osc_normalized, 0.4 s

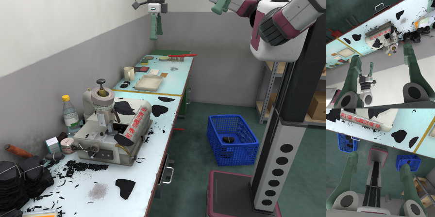R 522 65 1230, 0 0 -100, 0 -100 0, 100. L 274 282 1354, 43 -4 -90, 17 98 4, 100. Camera 295 984 1412, 19 -84 -50, -98 -21 -1

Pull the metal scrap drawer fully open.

[0.001, 0.002, -0.063, 0.000, 0.000, 0.000, -1.00, 0.001, 0.002, -0.063, 0.000, 0.000, 0.000, -1.00]
